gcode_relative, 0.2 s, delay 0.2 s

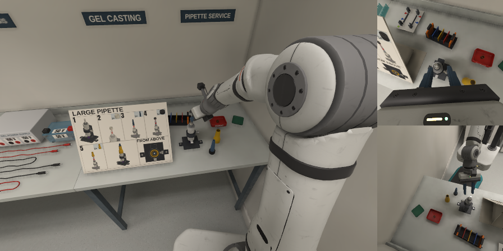R 577 185 201, 45 36 -82, 63 -78 0, 35. Camera 6 159 670, 73 8 -67, 11 -99 0

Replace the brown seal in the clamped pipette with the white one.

G91 G1 X-14.3 Y-32.8 Z-26.9 A0.1 B0.0 C-0.9 S34.5
